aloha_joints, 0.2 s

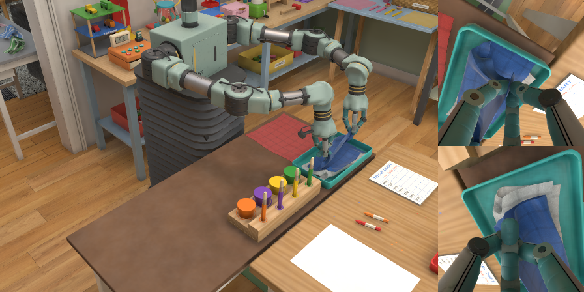R joints 85 1 -85 52 -139 102 76, 650 -5 79, 22 -2 -98, -54 83 -14, 16, tips 0 5 139, -15 0 132, 23 -15 127. L joints 87 26 -87 58 -120 95 57, 666 189 94, 15 -12 -98, 60 80 0, 0, tips 0 7 147, 8 -5 149, -6 -1 148. Torso joints 262. Base. Camera 1139 -1188 1009, -52 62 -59, 77 63 -1
[1.519, 0.451, -1.511, 1.020, -2.101, 1.654, 0.997, 0.00, 0.000, 0.007, 0.147, 0.008, -0.005, 0.149, -0.006, -0.001, 0.148, 1.481, 0.010, -1.482, 0.910, -2.434, 1.774, 1.332, 0.11, 0.000, 0.005, 0.139, -0.015, 0.000, 0.132, 0.023, -0.015, 0.127, 0.262, 0.000, 0.000, 0.000]

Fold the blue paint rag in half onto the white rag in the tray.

[1.545, 0.501, -1.513, 1.133, -2.106, 1.687, 1.046, 0.09, 0.000, -0.009, 0.139, -0.016, 0.008, 0.134, 0.015, 0.009, 0.134, 1.503, 0.038, -1.484, 0.991, -2.425, 1.821, 1.359, 0.11, 0.000, 0.010, 0.136, -0.012, -0.007, 0.132, 0.021, -0.012, 0.130, 0.262, 0.000, 0.000, 0.000]
